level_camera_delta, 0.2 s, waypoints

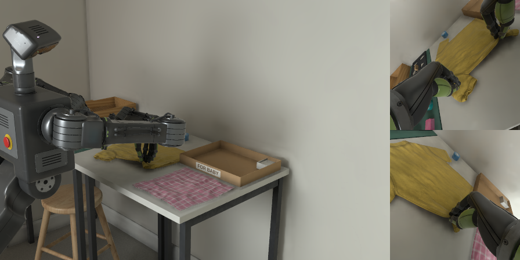R -189 715 1811, -2 100 1, 65 0 76, 0, tips 16 38 125, 22 51 126, 6 48 126, -13 47 121, -28 49 109. L -367 702 1904, 2 100 1, -76 2 -64, 0, tips 14 -46 124, 22 -53 126, 4 -48 125, -12 -51 122, -28 -52 109. Base. Camera 753, 1 31 95, 100 -2 0

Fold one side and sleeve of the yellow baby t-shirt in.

R501499500499500501501t504539479i497477489m499489494r500500500l500500500 L502496502499500502501t502492497i498508497m500500499r500499500l500499500 B500500500
